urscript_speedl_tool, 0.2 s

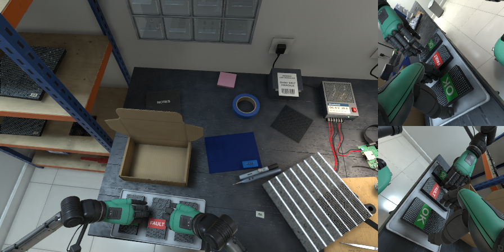R -57 797 60, 3 98 20, -99 0 14, 75, tips 15 2 124, 21 92 125, 4 91 125, -12 92 122, -28 94 108. L -245 840 87, 3 98 21, -99 0 13, 75, tips 15 -2 124, 21 -92 125, 4 -92 125, -13 -92 122, -27 -94 108. Base. Camera 862, -5 89 45, 100 5 0

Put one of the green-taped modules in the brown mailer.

speedl(in_tool([0.000, 0.000, 0.000, 0.00, 0.00, 0.00]), a=5) # right
rq_move(57) # right
set_thumb([0.000, 0.000, 0.000]) # right
set_index([0.000, 0.000, 0.000]) # right
set_middle([0.000, 0.000, 0.000]) # right
set_ring([0.000, 0.000, 0.000]) # right
set_little([0.000, 0.000, 0.000]) # right
speedl(in_tool([0.000, 0.000, 0.000, 0.00, 0.00, 0.00]), a=5) # left
rq_move(105) # left
set_thumb([0.000, -0.061, 0.000]) # left
set_index([0.000, 0.061, -0.004]) # left
set_middle([0.000, 0.053, 0.000]) # left
set_ring([0.000, 0.054, 0.000]) # left
set_little([0.000, 0.055, 0.009]) # left
set_base([0.000, 0.000, 0.00])
